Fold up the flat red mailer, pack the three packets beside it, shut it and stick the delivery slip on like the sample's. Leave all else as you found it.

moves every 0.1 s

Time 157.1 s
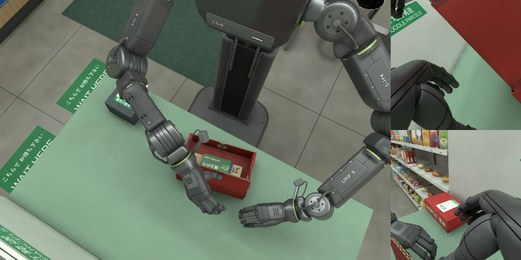C569 R516696283567574494507486401070t513498605i517581605m504580605r489581602l477581589e450688372 L544740276465593494593536504060t512497605i518424605m504424605r489424602l478424591e627676326

L491505505487524482500
R500499502 L493504504490519486500
L494503504493515489500
L496501503496509493500
L498500502498505497500
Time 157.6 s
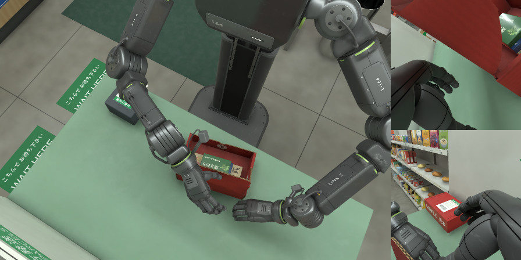C569 R516696283567574494507486401070t513498605i517581605m504580605r489581602l477581589e450688372 L542742277481597488596515475060t512497605i518424605m504424605r489424602l478424591e621674321

hold
hold
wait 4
R499499502 L499499503
hold
hold
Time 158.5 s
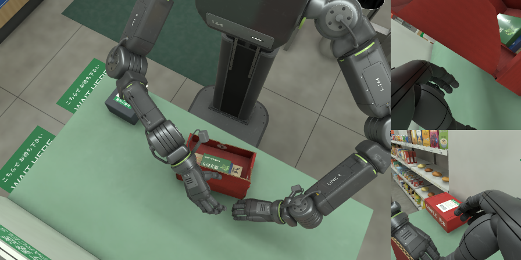C569 R516696283567574494507486401070t513498605i517581605m504580605r489581602l477581589e450688372 L541742277481597488595515473060t512497605i518424605m504424605r489424602l478424591e621674320

R499499502
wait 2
R500500506
R501500512500501501500
R506501528499501503500
R512502544498502506500 L498499502
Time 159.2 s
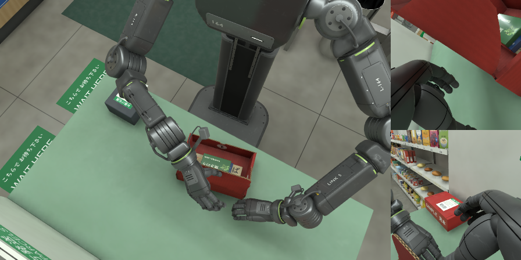C569 R517696286566575494506486401070t513498605i517581605m504580605r489581602l477581589e449689374 L541742277481597488595515473060t512497605i518424605m504424605r489424602l478424591e621674320

R517506555498502509500 L493500505
R519510560497502510500 L484502508
R519516559497501510500 L472506514500501501500
R518522557497501509500t500499499 L461510519
R517528553498501509500e502520530 L453513524500502501500
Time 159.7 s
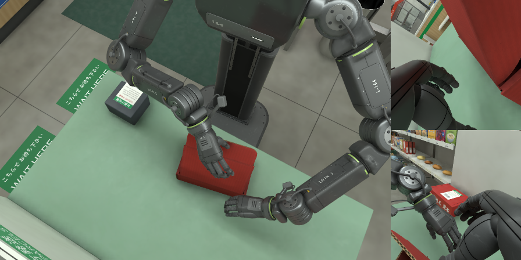C569 R523701309556582488505482402068t512500605i517581605m504580605r489581602l477581589e447697386 L534744280481597488595516473060t512497605i518424605m504424605r489424602l478424591e617677319

R516533551498501509500t500497499e505520531 L451514526500502500500
R515538547498501510500e507520532 L456513526
R514542543497502510500e510520534 L465513524500501499500
R512546538497502510500t500496499 L479511522499500499500
R511549533497502510500 L491509519499499499500
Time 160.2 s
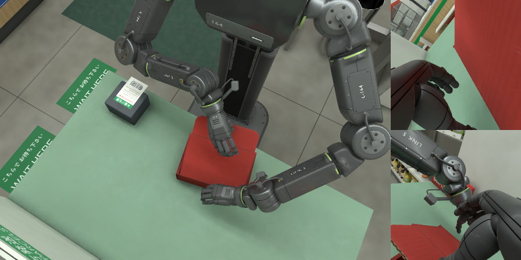C569 R529717327543589484505479402069t513499604i517581605m504580605r489581602l477581589e450706400 L517750290481598488594515471060t512497605i518424605m504424605r489424602l478424591e607681317

R510552528498502510500t499496500 L499507517499498500500
R509554523498502510500 L503506515
R507556517497502510500 L503503511
R504555512496502510500e516510520
R502546507491503511500t500499500e516509520 L500500503
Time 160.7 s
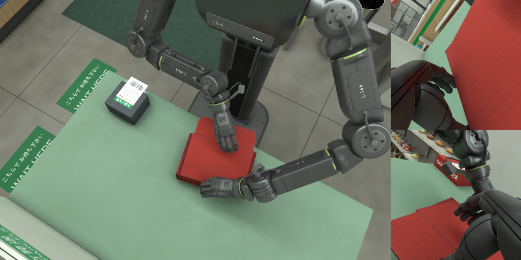C569 R532740335530593479505476403072t512496604i517581605m504580605r489581602l477581589e456712413 L518752295481597487595515472060t512497605i518424605m504424605r489424602l478424591e609682318

R500533504485504511500e517508521
R500521501481503508500t500501500
R498514500479502504500t499501500
R497511497480501501500t499502500
R496509495482500500500 Lt501500500
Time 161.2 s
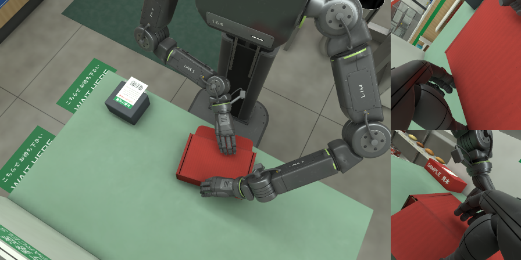C569 R531749335520588457505455411072t513496604i517581605m504580605r489581602l477581589e462714422 L518752295481597487595515472060t512497605i517424605m504424605r489424602l478424591e609682318

R497506495
R498502496495500500500t499500500i500503500m500503500r500503500l500502499
R501493501509501500500t498494499i500505500m500509500r500507500l500506497
R505485508522501501500t497494499i500505500l499506497e493498478
R509475515528500501500t497494498i500505499r500506500 Li501500500
